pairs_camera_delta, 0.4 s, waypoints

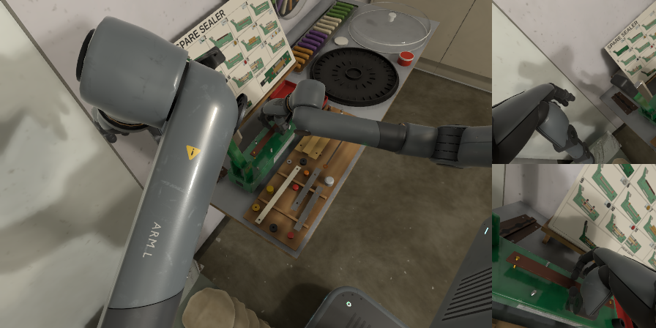R 88 -111 935, 7 55 83, -69 -57 44, 5, tips 17 30 108, 25 58 109, 6 45 63, -14 42 56. L -147 -34 455, 7 56 83, 74 53 -42, 96, tips 17 13 122, 29 -106 123, 6 -107 125, -18 -107 121. Base. Camera 1660, -7 -55 -83

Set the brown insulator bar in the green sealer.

R: position x=+1 y=+13 z=+21 rotation rx=+0.0 ry=-0.1 rz=+0.1 grip=-5 thumb thumb_x=+1 thumb_y=+4 thumb_z=-1 index index_x=+0 index_y=-5 index_z=-2 middle middle_x=+0 middle_y=+0 middle_z=+0 ring ring_x=+0 ring_y=+0 ring_z=+0 | L: position x=+0 y=+0 z=+0 | base forward=+0 left=+0 turn_left=+0.0
